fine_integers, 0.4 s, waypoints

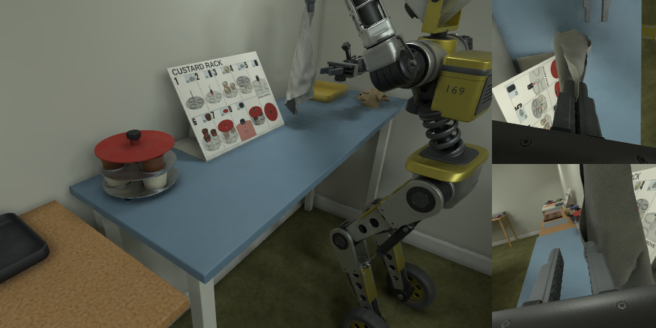R 378 37 204, -1 100 5, 100 1 0, 26. L 428 105 417, 0 0 -100, -97 25 0, 2. Base. Camera -344 1077 463, 66 -59 -46, -66 -75 0
37754,3666,20434,-11694,-11783,-12234,2622,42813,10536,41696,19208,-24789,5,177,0,0,0

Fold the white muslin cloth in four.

37744,5822,21480,-11947,-12019,-12062,2622,42846,10554,41682,19226,-24771,9,46,-20,0,0
